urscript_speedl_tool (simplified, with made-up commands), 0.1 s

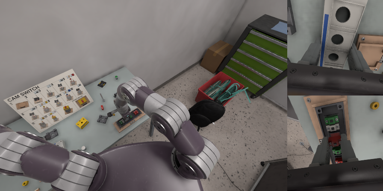R -131 834 380, 0 100 1, -61 -1 79, 27. L -618 865 153, 0 100 0, 51 0 -86, 58. Base. Camera 894, 0 82 57, 100 0 0

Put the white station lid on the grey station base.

right: speedl(in_tool([0.000, -0.005, 0.068, 0.00, 0.00, 0.00]), a=5)
right: rq_move(255)
left: speedl(in_tool([0.001, -0.005, 0.005, 0.00, 0.00, 0.00]), a=5)
left: rq_move(126)
set_base([0.000, 0.000, 0.00])
